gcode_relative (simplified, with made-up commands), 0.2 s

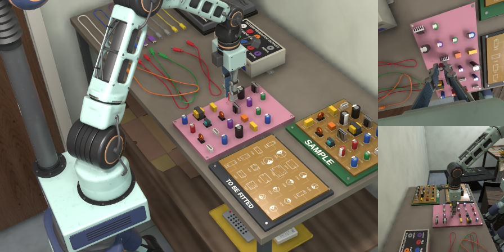R 504 206 70, 0 0 -100, 7 -100 0, 15. Camera -176 -1094 1312, 28 68 -68, 89 -44 -7

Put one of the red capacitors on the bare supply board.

G91 G1 X-7.3 Y-54.4 Z4.6 A0.0 B-0.2 C0.5 S9.0
